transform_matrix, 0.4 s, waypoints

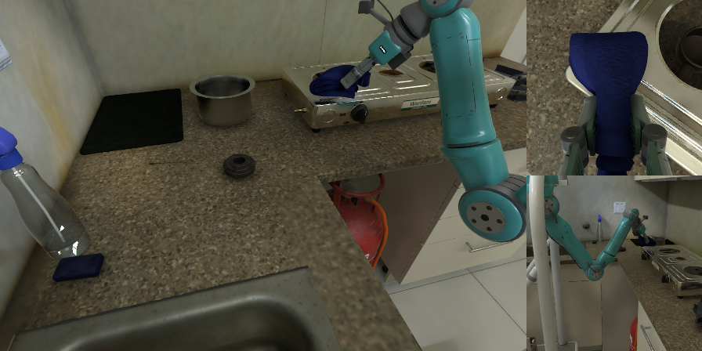R 882 217 1009, 49 37 -79, 62 -78 2, 24. Camera 288 578 1265, 74 -17 -64, -24 -97 -1
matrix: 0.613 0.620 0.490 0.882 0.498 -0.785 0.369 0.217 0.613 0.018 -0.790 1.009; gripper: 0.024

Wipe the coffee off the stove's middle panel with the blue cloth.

matrix: 0.664 0.475 0.578 0.910 0.369 -0.880 0.299 0.120 0.651 0.015 -0.759 1.012; gripper: 0.015
